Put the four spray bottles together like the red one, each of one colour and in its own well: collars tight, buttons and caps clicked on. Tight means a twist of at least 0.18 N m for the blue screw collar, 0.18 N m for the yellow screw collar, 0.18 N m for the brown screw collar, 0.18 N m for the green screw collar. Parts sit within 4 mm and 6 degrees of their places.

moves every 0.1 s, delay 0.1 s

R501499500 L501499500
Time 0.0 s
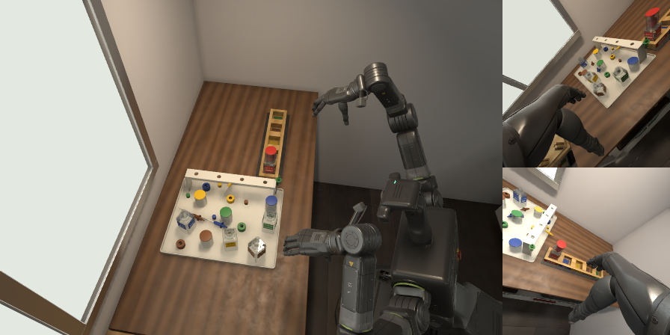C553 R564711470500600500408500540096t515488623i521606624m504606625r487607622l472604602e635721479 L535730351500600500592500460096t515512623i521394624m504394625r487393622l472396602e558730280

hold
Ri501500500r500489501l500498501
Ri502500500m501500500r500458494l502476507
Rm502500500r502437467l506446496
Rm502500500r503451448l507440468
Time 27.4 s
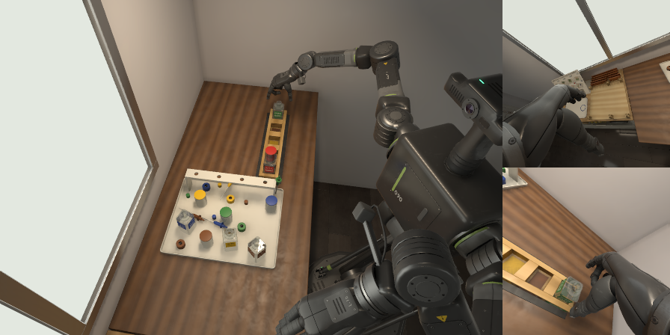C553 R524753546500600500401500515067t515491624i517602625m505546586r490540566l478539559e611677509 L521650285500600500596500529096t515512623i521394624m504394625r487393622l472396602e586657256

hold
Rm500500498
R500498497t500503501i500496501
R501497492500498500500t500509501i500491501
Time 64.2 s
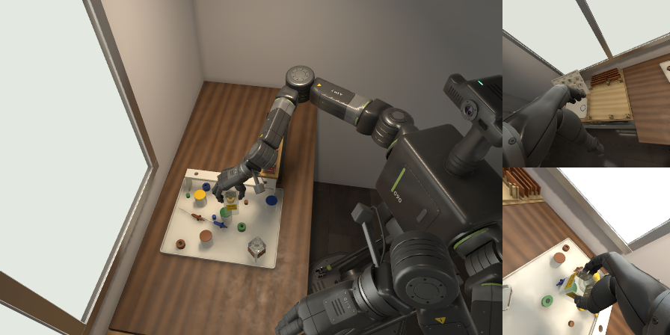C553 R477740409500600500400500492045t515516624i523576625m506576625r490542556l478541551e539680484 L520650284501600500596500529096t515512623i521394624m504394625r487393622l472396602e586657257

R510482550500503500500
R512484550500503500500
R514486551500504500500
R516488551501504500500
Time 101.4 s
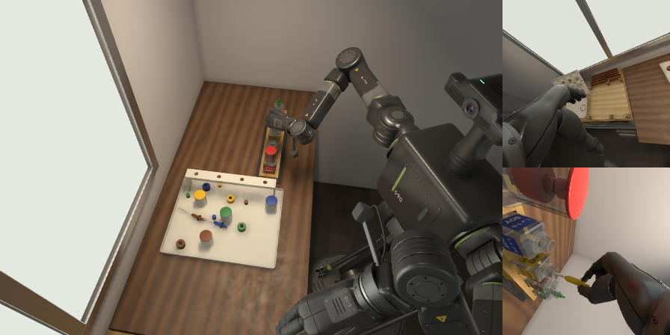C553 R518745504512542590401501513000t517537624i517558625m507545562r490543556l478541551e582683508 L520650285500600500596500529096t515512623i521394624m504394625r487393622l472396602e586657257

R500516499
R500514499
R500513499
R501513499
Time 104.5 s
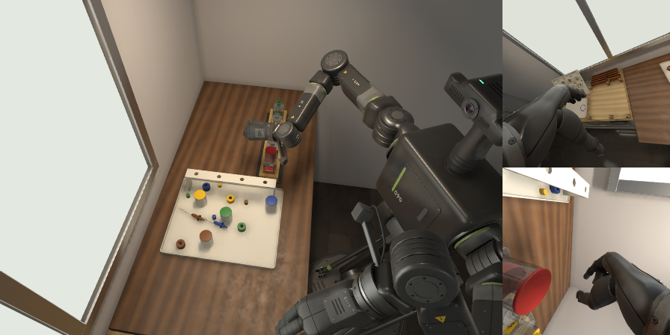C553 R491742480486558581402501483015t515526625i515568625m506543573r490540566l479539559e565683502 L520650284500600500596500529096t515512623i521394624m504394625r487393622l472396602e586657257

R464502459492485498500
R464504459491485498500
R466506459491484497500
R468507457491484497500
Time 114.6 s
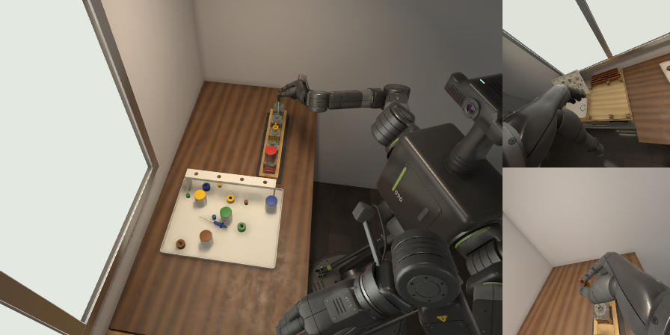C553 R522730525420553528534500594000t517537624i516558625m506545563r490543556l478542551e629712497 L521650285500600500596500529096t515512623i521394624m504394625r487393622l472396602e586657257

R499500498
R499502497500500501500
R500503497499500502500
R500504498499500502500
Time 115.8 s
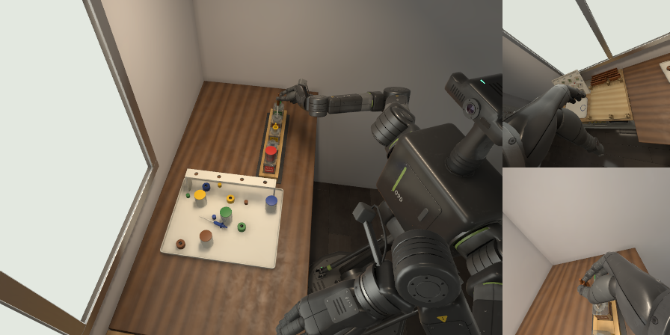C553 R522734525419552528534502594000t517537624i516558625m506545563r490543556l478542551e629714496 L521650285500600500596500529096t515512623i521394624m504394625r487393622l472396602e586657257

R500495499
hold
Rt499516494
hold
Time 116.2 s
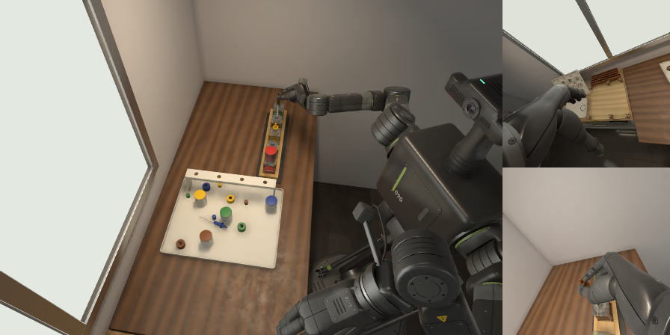C553 R522733525419552528534502594000t517537624i516558625m506545563r490543556l478542551e630714496 L521650285500600500596500529096t515512623i521394624m504394625r487393622l472396602e586657257

hold
R499497499
R499494499
R500492499
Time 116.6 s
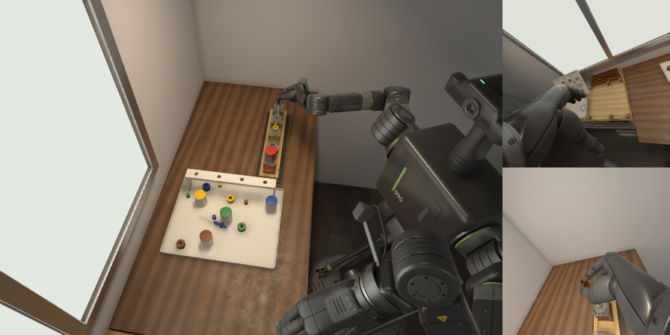C553 R522732525419552528534502594000t516537624i516558625m506545563r490543556l478542551e629714496 L521650285500600500596500529096t515512623i521394624m504394625r487393622l472396602e586657257

R500491499
R500493499
R499495498
hold
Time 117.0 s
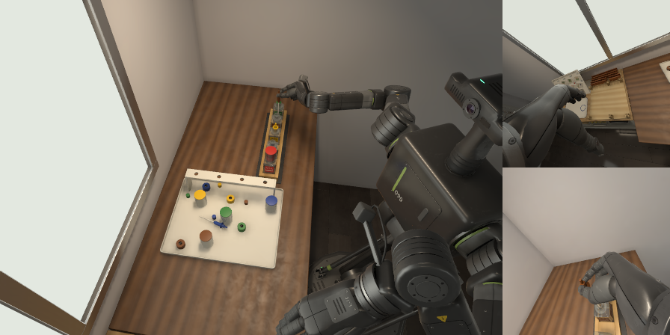C553 R523730525419552528534502594000t516537624i516558625m506545563r490543556l478542551e629713497 L521650285500600500596500529096t515512623i521394624m504394625r487393622l472396602e586657257

hold
hold
R500499499501500501500
R500500499503500501500
R499502499505500502500
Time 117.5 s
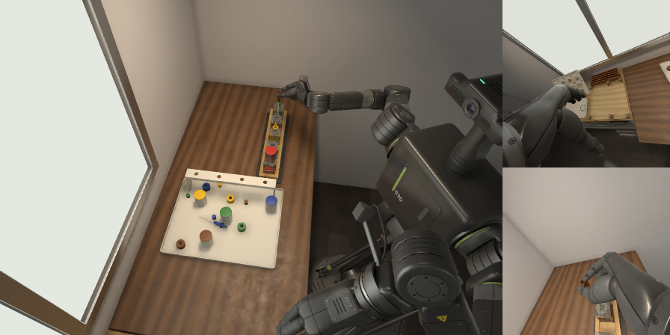C553 R522730525419551529534501594000t516537624i516558625m506545563r490543556l478542551e630713497 L521650285500600500596500529096t515512623i521394624m504394625r487393622l472396602e586657257

R499503500506500502500
R499503500505500502500
R500503499503500501500
R500504499
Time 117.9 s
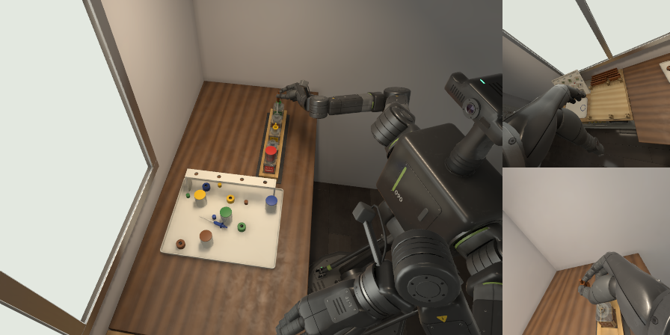C553 R522731525417547532534495594000t516537624i516558625m506545563r490543556l478542551e630715496 L521650285500600500596500529096t515512623i521394624m504394625r487393622l472396602e586657257

R500505499
R499505499t499516494i504481492
R499505499
R499505499
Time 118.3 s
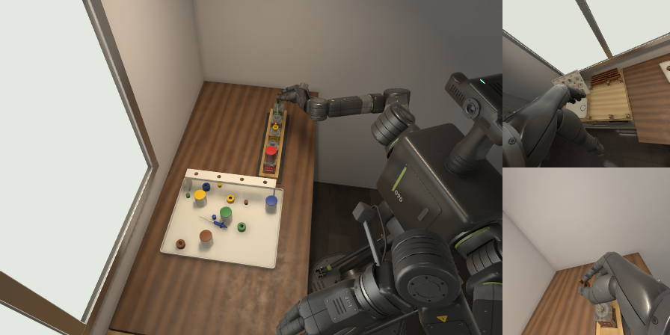C553 R522734525417546532534495594000t515537624i519558625m506545563r490543556l478542551e630715495 L521650285500600500596500529096t515512623i521394624m504394625r487393622l472396602e586657257

R500505499
R500505499
R500505499
R499505499
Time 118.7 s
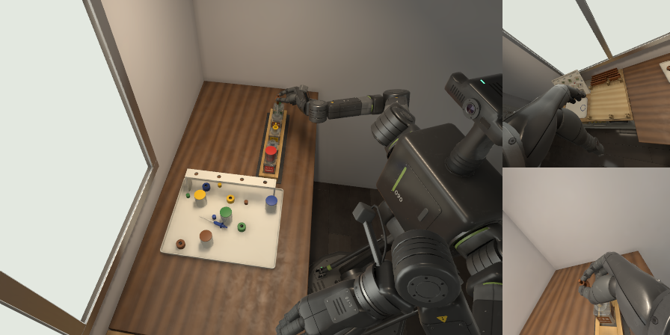C553 R522736525417546532534495594000t515537624i519558625m506545563r490543556l478542551e630716495 L521650285500600500596500529096t515512623i521394624m504394625r487393622l472396602e586657257

R499505500t502516494
R499504500
R500504499
R500503499
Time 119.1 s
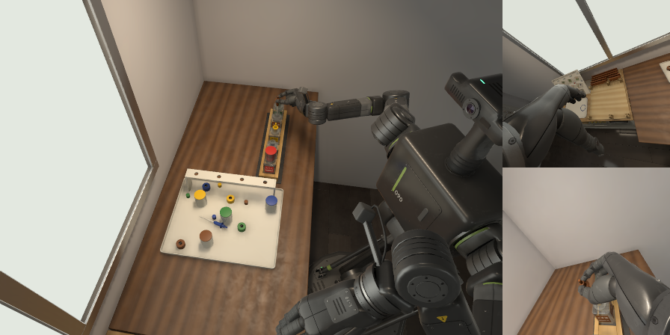C553 R522739525418547532534495594000t516537624i520558625m506545563r490543556l478542551e630717495 L521650285500600500596500529096t515512623i521394624m504394625r487393622l472396602e586657257

hold
hold
hold
R499496499
R499493499
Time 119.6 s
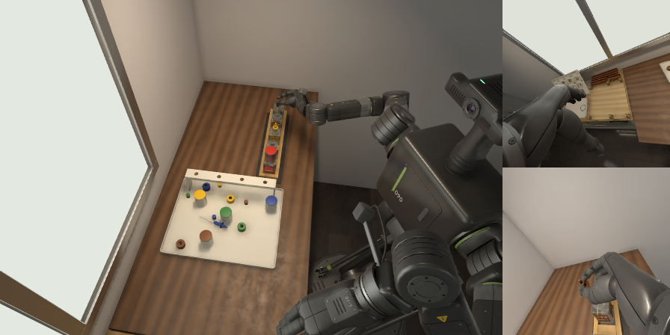C553 R522739525418547532534495594000t516537624i520558625m506545563r490543556l478542551e630717494 L521650285500600500596500529096t515512623i521394624m504394625r487393622l472396602e586657257

R499489499
R500486499t502516494
R500484499
R500485499
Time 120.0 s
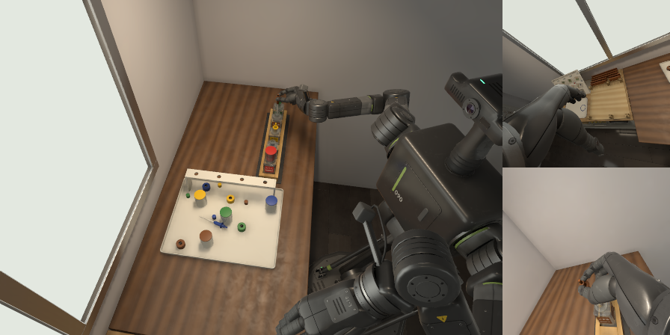C553 R522734525418547532534495594000t516537624i520558625m506545563r490543556l478542551e630716495 L521650285500600500596500529096t515512623i521394624m504394625r487393622l472396602e586657257

R499488499
R499492499t503517494
R499495499
hold
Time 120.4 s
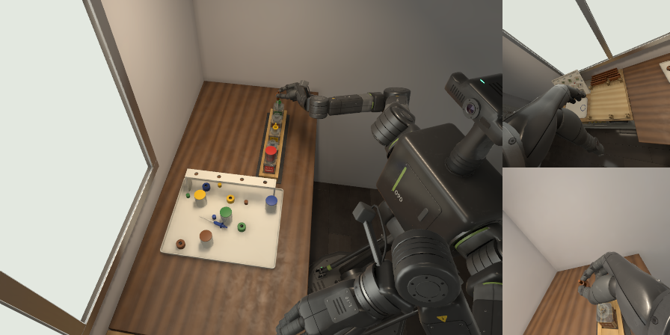C553 R522730525418547532534495594000t516537624i520557625m506545563r490543556l478542551e630715496 L521650285500600500596500529096t515512623i521394624m504394625r487393622l472396602e586657257

hold
hold
R500499499499500500500t504517494
R500499499497500501500
R500499499496500501500
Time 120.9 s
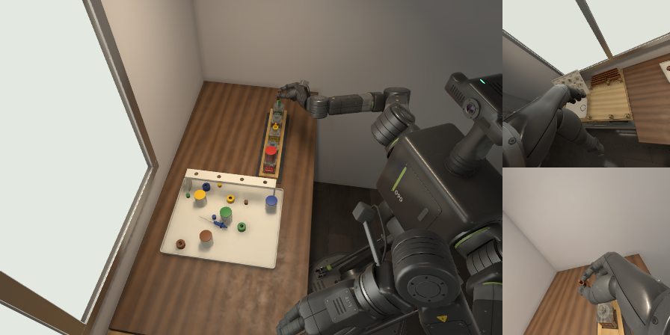C553 R522730525418547532534496594000t517537624i520557625m506545563r490543556l478542551e630715496 L521650285500600500596500529096t515512623i521394624m504394625r487393622l472396602e586657257

R500500499495500501500
R500500500494500501500
R500500500493500500500
R500500500493500500500
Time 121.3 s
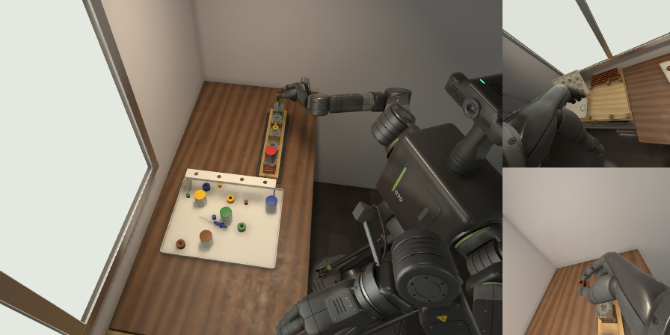C553 R522731525417548528534504594000t517537624i520557625m506545563r490543556l478542551e631715495 L521650285500600500596500529096t515512623i521394624m504394625r487393622l472396602e586657257

R500500499494500501500
R500501499495500501500
R500503499497500500500t504517494
R500504499
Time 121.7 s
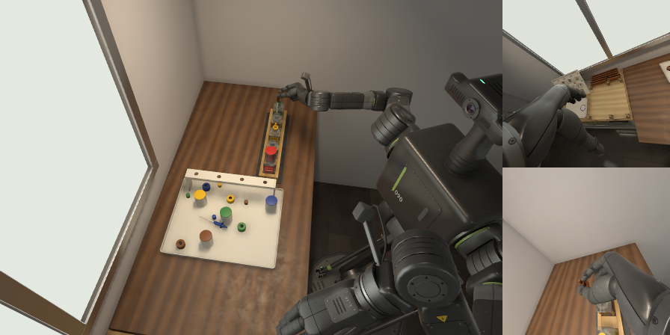C553 R523732525416549524534512593000t517537624i520557625m506545563r490543556l478542551e631715495 L521650285500600500596500529096t515512623i521394624m504394625r487393622l472396602e586657257

R499505499499500500500
R499505499
R500505499
R500505499
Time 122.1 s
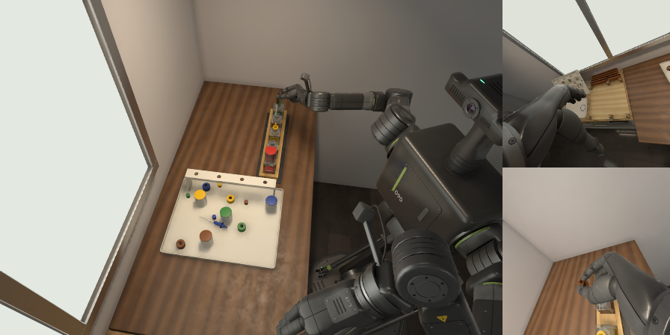C553 R522734525416550523534514593000t519537624i520557625m506545563r490543556l478542551e631716495 L521650285500600500596500529096t515512623i521394624m504394625r487393622l472396602e586657257

R499498499
hold
hold
hold
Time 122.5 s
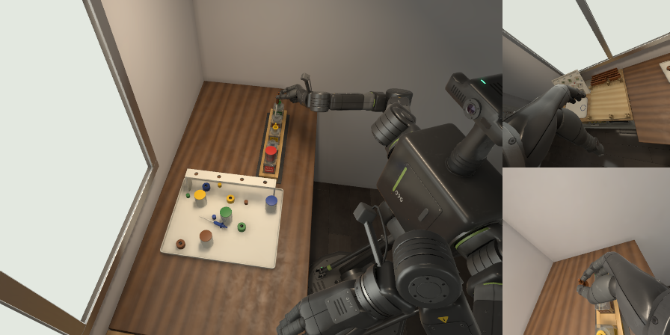C553 R522734525416550523534514593000t519536624i520557625m506545563r490543556l478542551e631715495 L521650285500600500596500529096t515512623i521394624m504394625r487393622l472396602e586657257

R500499499
hold
R500498499
R500497499
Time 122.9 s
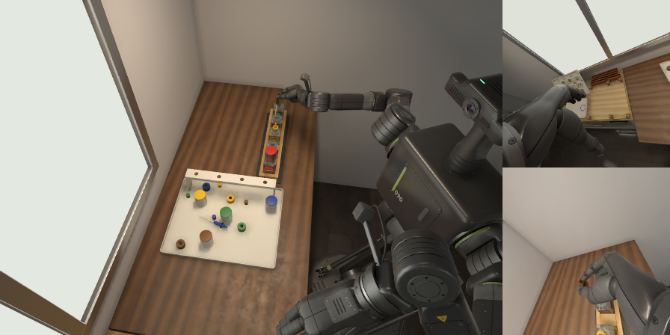C553 R523734525416550523534514593000t519536624i520557625m506545563r490543556l478542551e631715495 L521650285500600500596500529096t515512623i521394624m504394625r487393622l472396602e586657257

R500495499
R500492499
R499490499
R499491499
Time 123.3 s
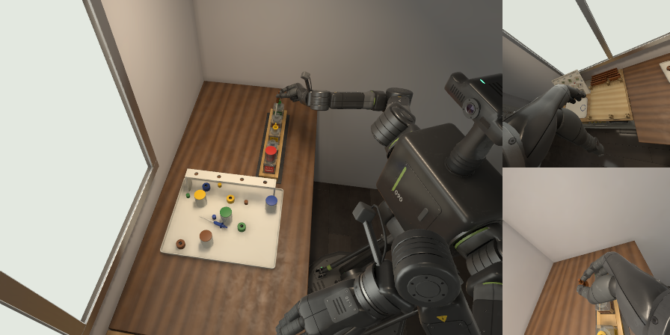C553 R523731525416550523534514593000t519536624i520557625m506545563r490543556l478542551e631715495 L521650285500600500596500529096t515512623i521394624m504394625r487393622l472396602e586657257

R499494499
hold
hold
hold
R499499498501500499500
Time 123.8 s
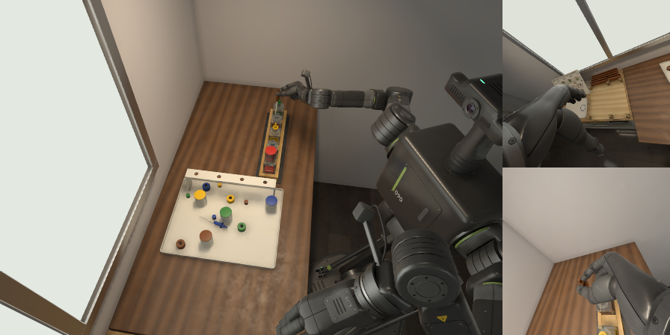C553 R523730525416550523534514593000t519536624i520557625m506545563r490543556l478542551e631714496 L521650285500600500596500529096t515512623i521394624m504394625r487393622l472396602e586657257

R500500498503500497500
R500502498504500496500
R500503498504500496500
R499503499503500496500
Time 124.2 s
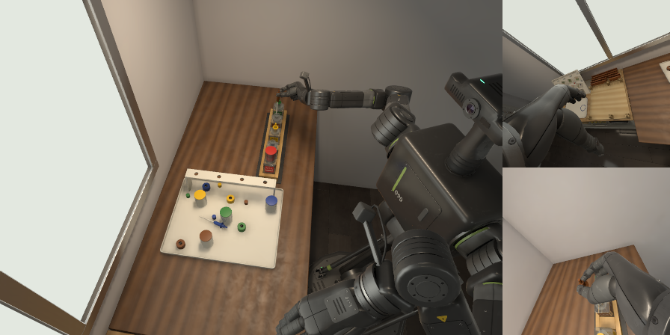C553 R523731525419552525534508594000t519536624i520557625m506545563r490543556l478542551e630713497 L521650285500600500596500529096t515512623i521394624m504394625r487393622l472396602e586657257

R499504499502500497500
R499505499
R500505499
R500504499
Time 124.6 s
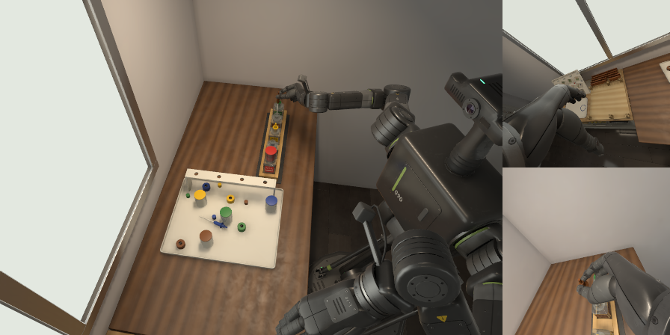C553 R523733525420554526534505594000t519536624i520557625m506545563r490543556l478542551e629713497 L521650285500600500596500529096t515512623i521394624m504394625r487393622l472396602e586657257

R500504499
R500505499
R499505499
R499505499
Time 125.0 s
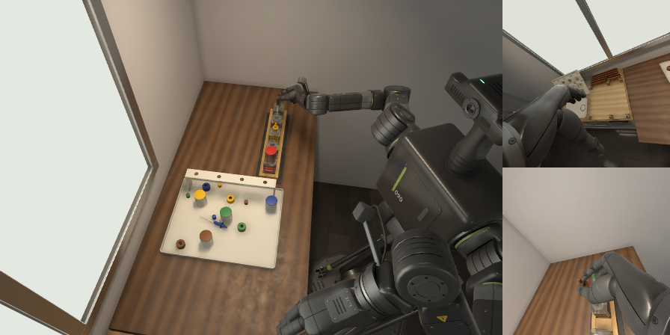C553 R523736525420554526535505594000t519536624i520557625m506545563r490543556l478542551e629713497 L521650285500600500596500529096t515512623i521394624m504394625r487393622l472396602e586657257

R499504499
R500505499
R500505499
R500504499
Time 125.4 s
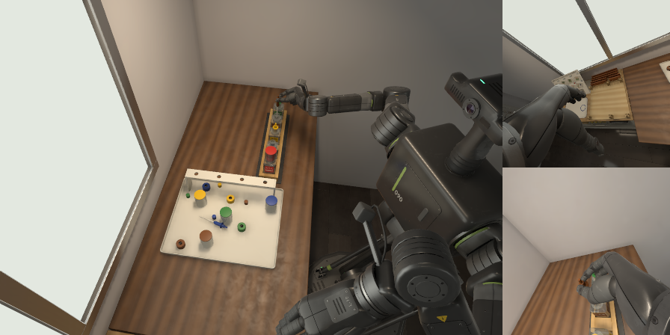C553 R523738525420554526534505594000t519536624i520557625m506545563r490543556l478542551e630714496 L521650285500600500596500529096t515512623i521394624m504394625r487393622l472396602e586657257

R500503499
R500502499
hold
hold
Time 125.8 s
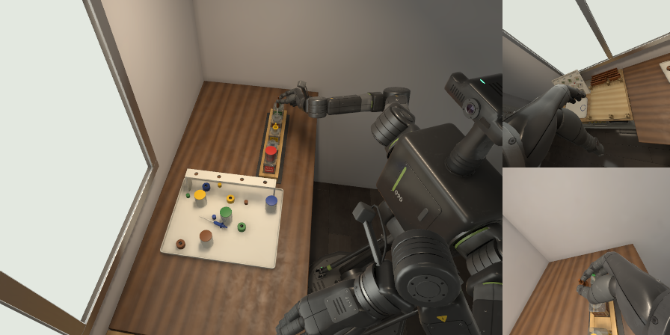C553 R523739525420554526534505594000t519536625i520557625m506545563r490543556l478542551e630714496 L521650285500600500596500529096t515512623i521394624m504394625r487393622l472396602e586657257

R499504499501500500500
R499509499502500500500
R499515499503500500500
R500518498504500500500
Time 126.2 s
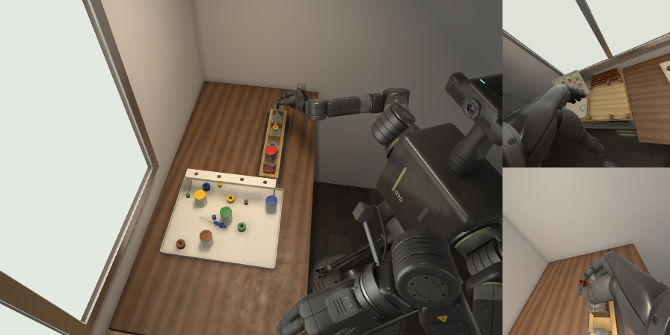C553 R523743525420553528534503594000t519536624i520557625m506545563r490543556l478542551e629716495 L521650285500600500596500529096t515512623i521394624m504394625r487393622l472396602e586657257

R500518499
R500516499
R499514499
R500514499501500499500
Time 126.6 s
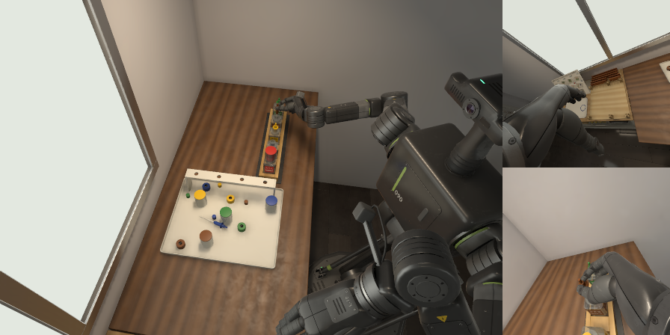C553 R523751525420553529535501594000t519536624i520557625m506545563r490543556l478542551e629719494 L521650285500600500596500529096t515512623i521394624m504394625r487393622l472396602e586657257

R499513499
R499513499
R500511498
R500509499
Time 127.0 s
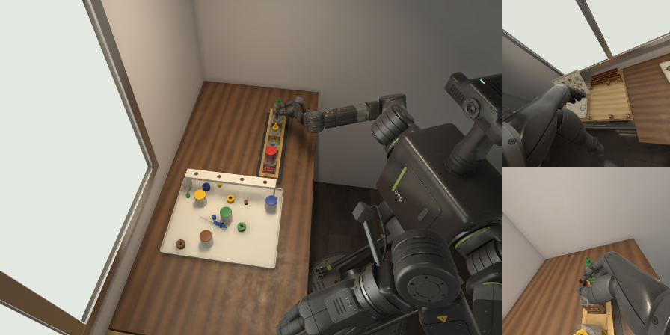C553 R523756525420553529534500594000t519536624i520557625m506545563r490543556l478542551e629721493 L521650285500600500596500529096t515512623i521394624m504394625r487393622l472396602e586657257

R500507499
R500504499
R500501499
hold
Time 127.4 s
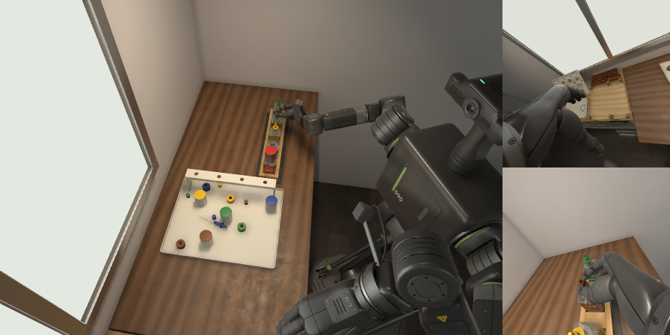C553 R523758525420553529534500594000t519536624i520557625m506545563r490543556l478542551e628722493 L521650284500600500596500529096t515512623i521394624m504394625r487393622l472396602e586657257

hold
Rt500509497i499490496
R499500499501499500500t499500500i500499500
R499500499500500500500t500499500i500501500
Rt500499500i501502500
Rt500498500i500502500
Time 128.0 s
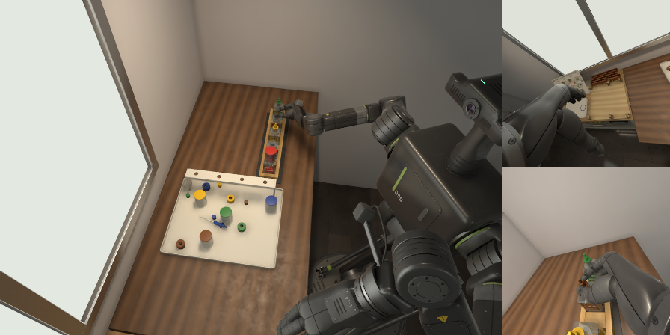C553 R523758525420553529534500594002t520535625i520559626m506545563r490543556l478542551e628722492 L521650285500600500596500529096t515512623i521394624m504394625r487393622l472396602e586657257

R499499499t500501500i500499500
R498493498500499499500t499494500i500505500m500500501r500499501l500500501
R496485495499497498500t497487500i499513500m500499505r500498503l500499504
R491476488498492495500t496482499i497517499m500500506r500499503l501497504
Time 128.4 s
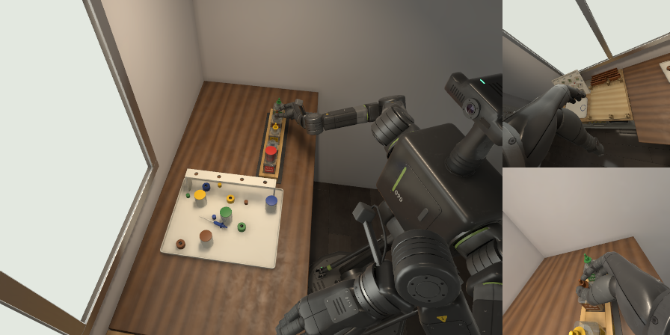C553 R522756524420554527533500594011t519529625i519566626m506545565r490542557l478541552e628720493 L521650285500600500596500529096t515512623i521394624m504394625r487393622l472396602e586657257

R486470480498487491500t497488500i497511500m500500506r500499506l501499504
R479472471498482487500t498495500i497504500m500500505
R473478464498478485500m500499505l500500502
R470486460499477484500i499500500r500500502l500500502
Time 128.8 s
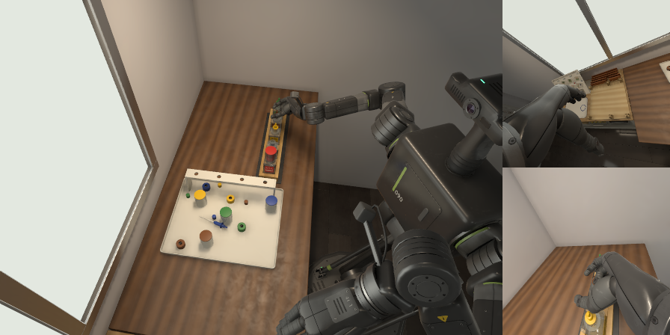C553 R515746513426567507509500600028t516517625i516576625m506544573r490541563l478540556e623708501 L521650285500600500596500529096t515512623i521394624m504394625r487393622l472396602e586657257

R468492457500476483500r500500502
R467497455502476483500r500500502l500500502
R466499454503477485500
R467501454504478486500r500499501l501500501
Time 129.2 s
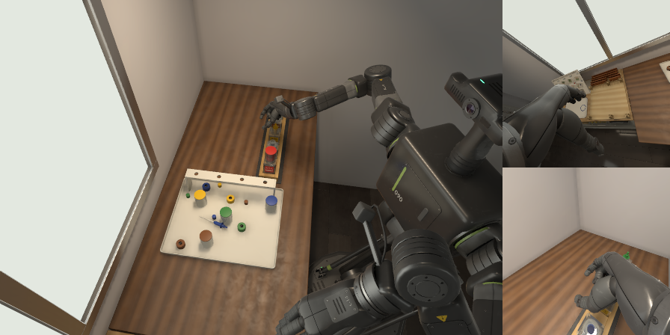C553 R502745494445583487476499597027t515517625i515576625m506544574r490541565l478540559e606697508 L520650285500600500596500529096t515512623i521394624m504394625r487393622l472396602e586657257

R467502454504479487500
R468502453505481489500l501499501
R468502453505482490500
R468503452505483491500
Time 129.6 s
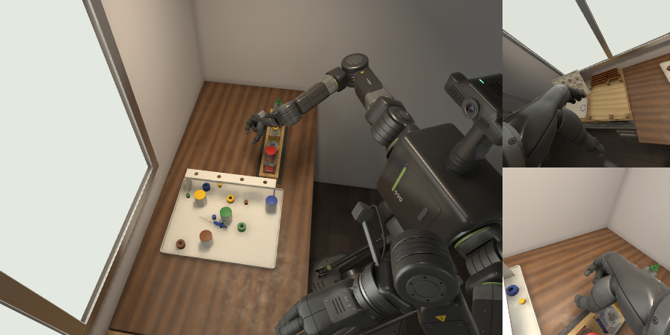C553 R489747474465592480449499586027t515517625i515576625m506544574r490540566l479539560e581687508 L520650285500600500596500529096t515512623i521394624m504394625r487393622l472396602e586657257

R468503452505484492500
R469503452505485494500
R469503452505486495500e446487474
R470503453504488496500e451491471
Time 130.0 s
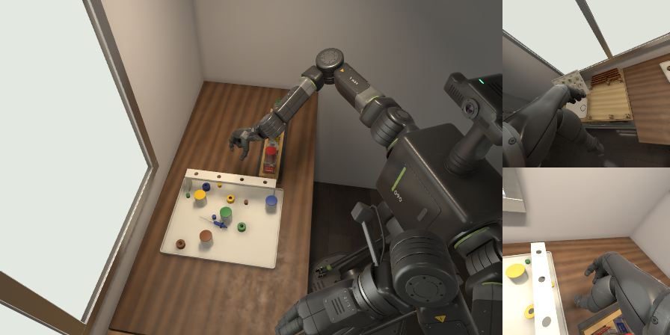C553 R476749455479596481432500573027t515517625i515576625m506544574r490540566l479539560e557679498 L520650284500600500596500529096t515512623i521394624m504394625r487393622l472396602e586657257

R470503453503489496500
R469503452503489497500
R470505453503491498500
R470506453502492500500
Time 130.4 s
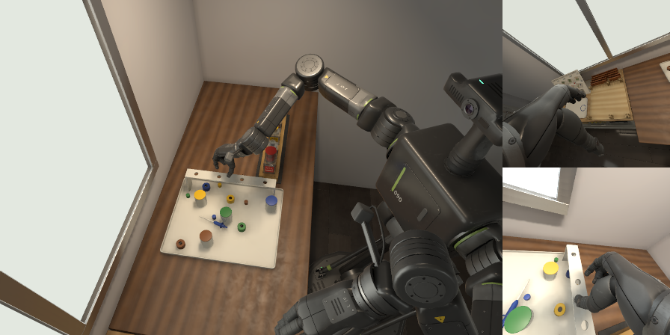C553 R463752435487598483421500562027t515517625i515576625m506544574r490540566l479539560e539676483 L520650284501600500596500529096t515512623i521394624m504394625r487393622l472396602e586657257

R471507453501493500500e467500459
R471507454500494501500e470501456
R471508454499496501500
R472510455498497502500
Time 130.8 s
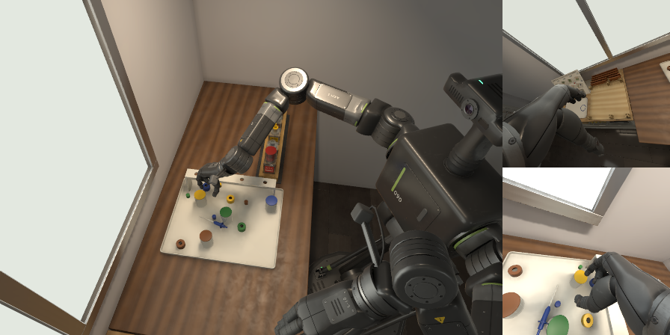C553 R451755416488598482416500555027t515517625i515576625m506544574r490540566l479539560e526677465 L520650284500600500596500529096t515512623i521394624m504394625r487393622l472396602e586657256

R472512455497498502500
R472514456497499503500
R473517457496500503500e486521451
R475521461496501504500e491523452
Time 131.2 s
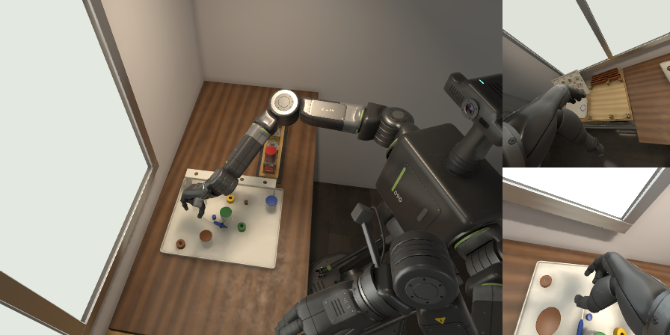C553 R439762397487597478415501553027t515517625i515576625m506544574r490540566l479539560e519685446 L520650284500600500596500529096t515512623i521394624m504394625r487393622l472396602e586657256

R476525464495502504500e494528449
R481528472496502504500
R486529479497502503500
R493523489
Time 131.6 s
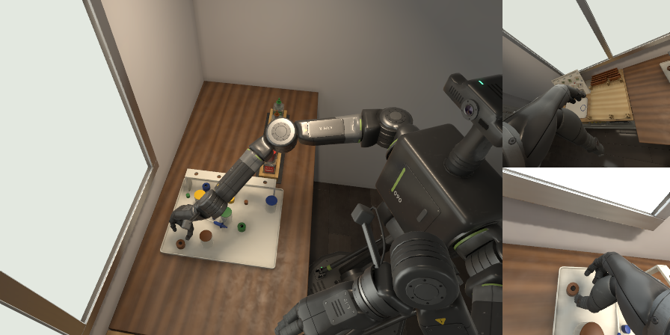C553 R430774383482595473416500555027t515517625i515576625m506544574r490540566l479539560e518697427 L520650284500600500596500529096t515512623i521394624m504394625r487393622l472396602e586657256

R497515496499501502500
R499506501
hold
hold
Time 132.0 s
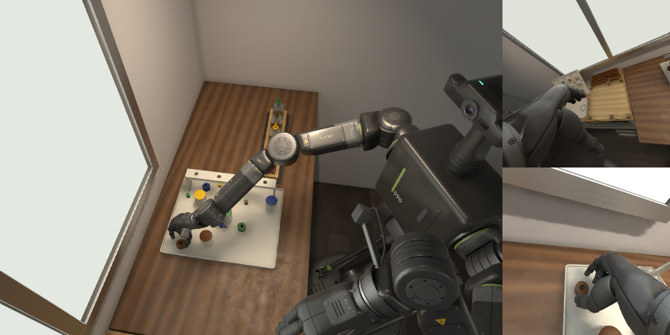C553 R429778382481594472417500555027t515517625i515576625m506544574r490540566l479539560e519701423 L520650284500600500596500529096t515512623i521394624m504394625r487393622l472396602e586657256

hold
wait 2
R502499502
hold
hold
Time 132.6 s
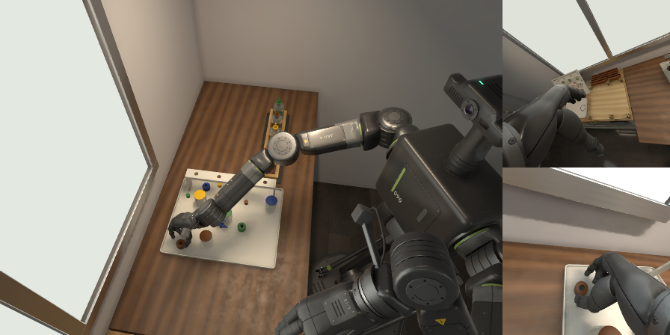C553 R429778382481594472417499555027t515517625i515576625m506544574r490540566l479539560e519701424 L520650284501600500596500529096t515512623i521394624m504394625r487393622l472396602e586657256

hold
R501502501
R501506501
R502511501
R502513501t500503500i500497500
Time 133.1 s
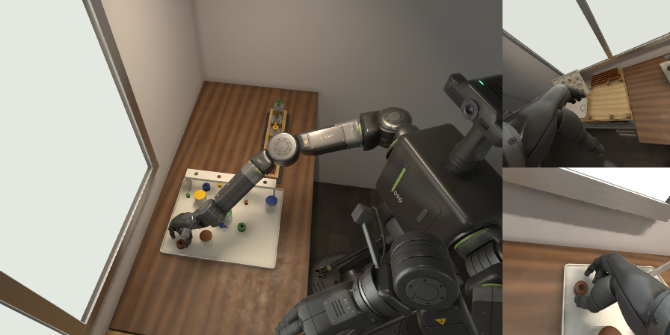C553 R429780382481594472417499555027t515517625i515576625m506544574r490540566l479539560e520703422 L520650284500600500596500529096t515512623i521394624m504394625r487393622l472396602e586657256

R501511501t500506500i500495500
R501507501i500495500
Rt500505500i500495500
R501499500500499500500t500505500i500495500
